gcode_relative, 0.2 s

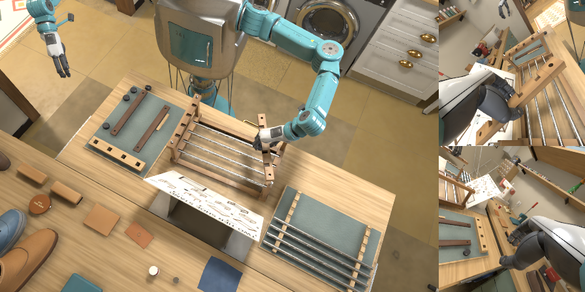R 488 -341 282, 23 19 -95, 73 61 30, 37, tips 15 21 125, 21 73 126, 4 73 126. L 446 449 233, 0 -1 -100, -42 91 -1, 24, tips 16 -27 124, 21 -66 125, 4 -66 126. Base. Camera 993 442 1271, -41 -12 -90, -39 92 5

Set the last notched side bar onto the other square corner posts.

T1 G91 G1 X0.0 Y0.0 Z0.0 A0.0 B0.0 C0.0 S37.1
T2 G91 G1 X-1.7 Y24.1 Z-0.8 A-0.4 B0.2 C-8.4 S9.9
